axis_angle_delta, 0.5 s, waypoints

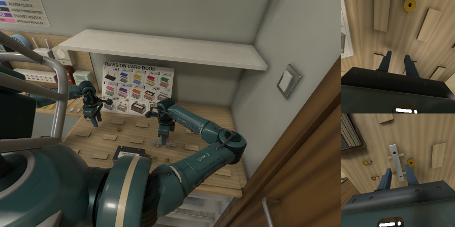R 454 -246 53, 0 0 -100, 100 -3 0, 36. L 521 120 55, 0 0 -100, -100 3 0, 36. Base. Camera -96 -286 700, 76 3 -65, 9 -99 6

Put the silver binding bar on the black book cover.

right position: 0.0 0.1 -2.4; rotation: 0.94 0.31 -0.12 0.2
left position: 0.0 0.0 0.0
base: 0.0 0.0 0.0
